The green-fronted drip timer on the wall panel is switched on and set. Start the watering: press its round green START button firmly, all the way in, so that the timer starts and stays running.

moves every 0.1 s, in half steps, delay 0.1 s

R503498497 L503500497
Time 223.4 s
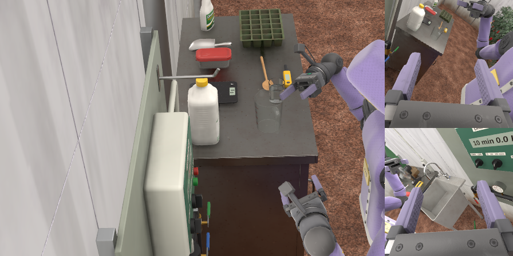C538 R548755606431507428437544564068e613794623 L541755519491507599590458512068e574799474

R491512494503502500500
R472532489508506500460
R452550481513510499460 L503498497
R436564476516514498460
R429570478517516497460
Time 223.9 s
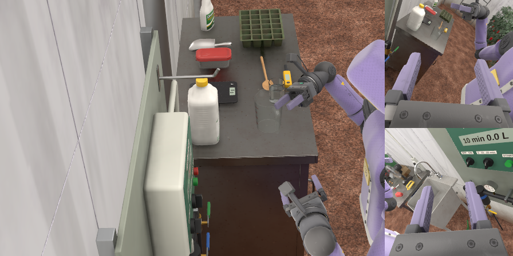C538 R539763604427512432441540570032e612795621 L541755519491508599590458512068e574799474

R426572478520516497500
R425572479521518496500
R426572481523518494500
R426570481523518494500
R425570482523520494500
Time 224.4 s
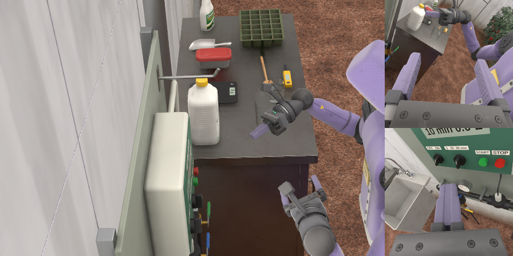C538 R518784598419526447454528584000e606798619 L541755519491508599590458512068e574799474

R425570482523520494500e442518471
R424570481524522493500
R424568481527522493500
R424566481527522493500
R438554481523518494500
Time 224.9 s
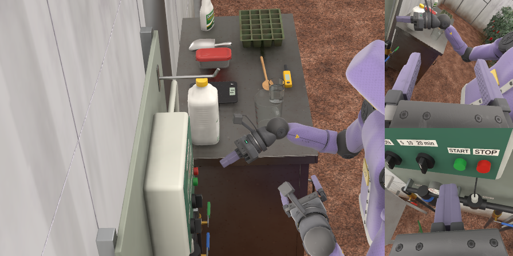C538 R496803593413541471472509596000e592802611 L541755519491507599590458512068e574799474

R459536485517512494500
R480520492510508496500
R496508499
hold
hold
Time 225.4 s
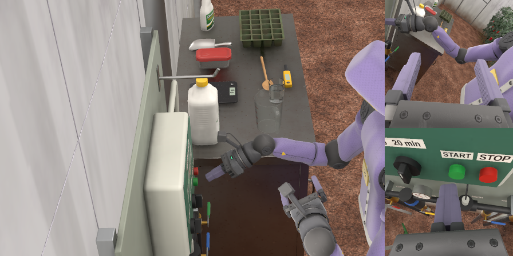C538 R487811589413546482480500598000e583804602 L541755518491507599590458512068e575799474

hold
hold
hold
hold
hold
R500508503
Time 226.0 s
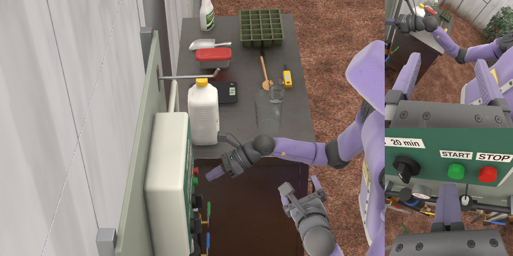C538 R487811590413546483480500598000e583804602 L541755518491507599590458512068e574799474

R496518507
R492522506
R487520504
R484510504
R484500502
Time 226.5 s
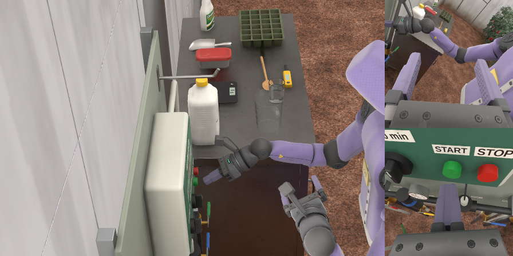C538 R484815591413546482480500598000e581803602 L541755519491507599590458512068e574799474

R486498500
R483498500
hold
hold
hold
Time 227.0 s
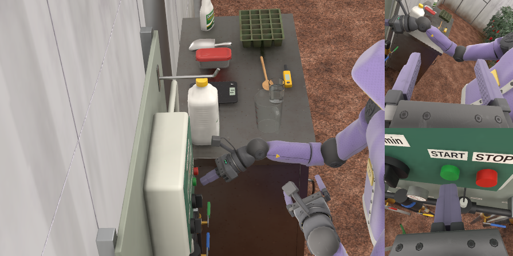C538 R483816591413547482480500598000e578802601 L543755519491507599590458511068e574799474

R513496499
R542492497500502503540
R572484495500500500540
R595474495500500500540 L511498500
R598466495500500503540
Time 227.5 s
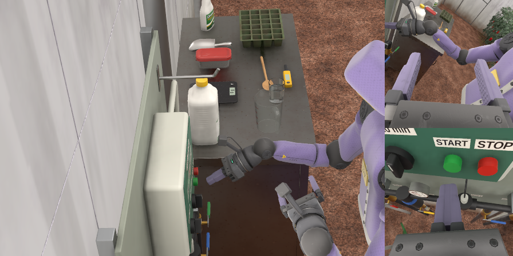C538 R489814591413547483480500598000e586805603 L539755518491507599590457512068e574799474

R581466495500500503540
R552474495500500500540
R527484498499500499540
R511492500499500499540
R506498500500500500533
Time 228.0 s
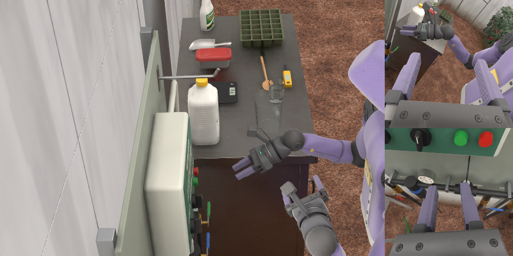C538 R508807590413546483481500598035e600806605 L542755519491507599590458511068e574799474

R506498500
hold
hold
hold
hold
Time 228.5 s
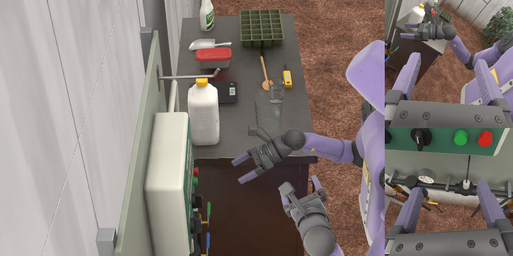C538 R508807590413546483481500598068e601806606 L541755519491507599590458512068e574799474

hold
R503498500
hold
hold
hold
hold
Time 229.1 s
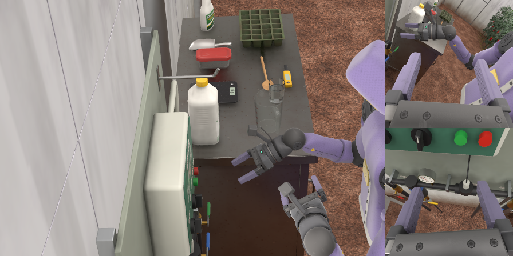C538 R508807590413546483481500598068e601806606 L541755519491507599590458512068e574799474

hold
hold
hold
hold
hold
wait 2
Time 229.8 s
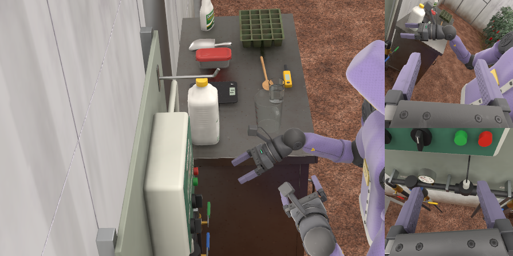C538 R508807590413546483481500598068e601806606 L541755519491507599590458512068e574799474

hold
hold
hold
hold
hold
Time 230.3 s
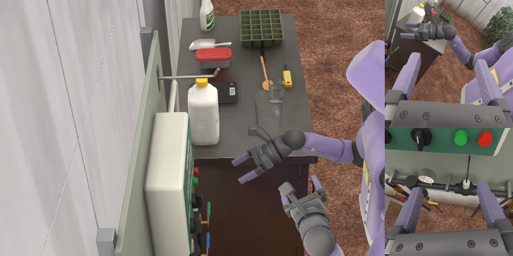C538 R508807590413546483481500598068e601806606 L541755519491507599590458512068e574799474

done
